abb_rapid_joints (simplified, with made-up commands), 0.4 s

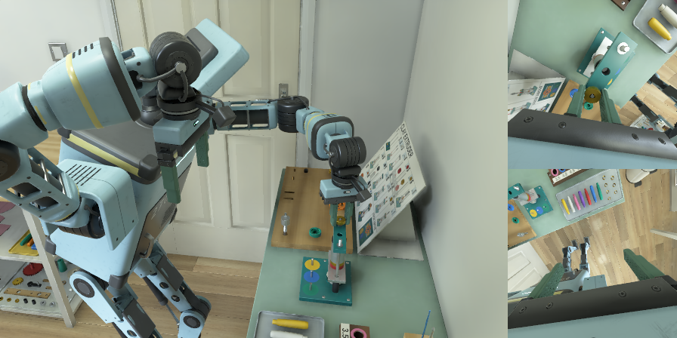R joints 22 141 38 100 149 -103 37, 328 -281 509, 0 0 -100, 0 -100 0, 110. L joints 116 18 -87 75 -88 94 -6, 568 80 191, 0 0 -100, -89 -45 0, 27. Torso joints 439. Base. Camera 633 -846 904, -27 81 -52, 95 30 -2
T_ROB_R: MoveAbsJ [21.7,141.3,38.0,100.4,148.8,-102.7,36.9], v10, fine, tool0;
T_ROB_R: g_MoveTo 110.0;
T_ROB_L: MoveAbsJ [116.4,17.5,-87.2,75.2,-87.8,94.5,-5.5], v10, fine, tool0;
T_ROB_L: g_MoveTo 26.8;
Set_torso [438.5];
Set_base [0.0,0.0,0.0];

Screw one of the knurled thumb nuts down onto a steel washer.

T_ROB_L: MoveAbsJ [115.8,17.4,-86.3,75.1,-88.5,95.1,-57.1], v10, fine, tool0;
T_ROB_L: g_MoveTo 0.2;
Set_base [-0.1,0.1,0.0];
